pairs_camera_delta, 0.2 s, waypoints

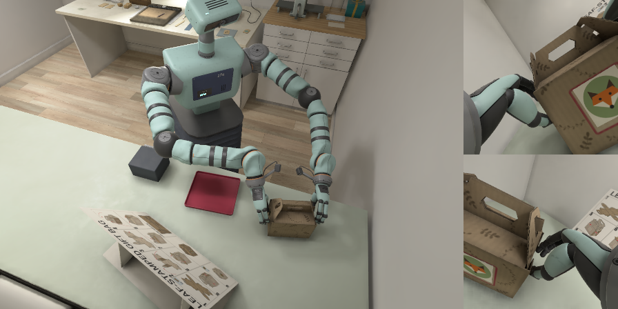R 122 207 868, 34 71 62, -15 69 -71, 29, tips 11 19 104, 17 61 105, 4 60 105. L 283 214 871, -27 95 18, -7 -20 98, 38, tips 11 -14 104, 17 -65 105, 3 -64 105. Base. Camera 872, 2 -65 -76

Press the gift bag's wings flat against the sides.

R: position x=+3 y=+0 z=+1 rotation rx=+0.0 ry=+0.0 rz=-0.3 grip=+1 thumb thumb_x=+3 thumb_y=-1 thumb_z=+0 index index_x=+2 index_y=+0 index_z=+0 middle middle_x=+0 middle_y=+0 middle_z=+0 | L: position x=-3 y=+1 z=+0 rotation rx=+0.0 ry=+0.2 rz=+0.4 grip=-1 thumb thumb_x=+2 thumb_y=+0 thumb_z=+1 index index_x=+1 index_y=+1 index_z=+0 middle middle_x=+0 middle_y=+0 middle_z=+0 | base forward=+0 left=+0 turn_left=+0.0
